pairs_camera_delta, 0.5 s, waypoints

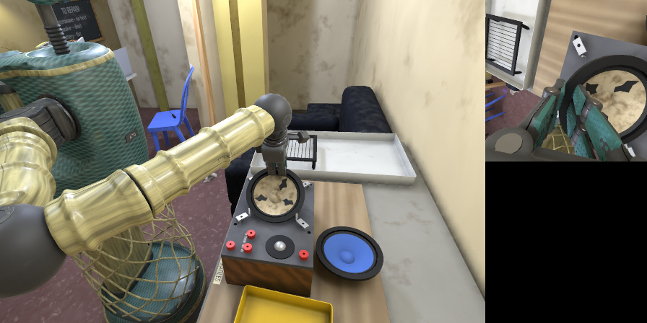R 100 17 786, 16 52 84, -17 85 -50, 15. Base. Camera 1551, -8 -83 -56

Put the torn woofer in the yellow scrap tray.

position x=-16 y=-52 z=-86 rotation rx=+24.2 ry=+1.6 rz=-5.5 grip=-14 | base forward=+0 left=+0 turn_left=+0.0
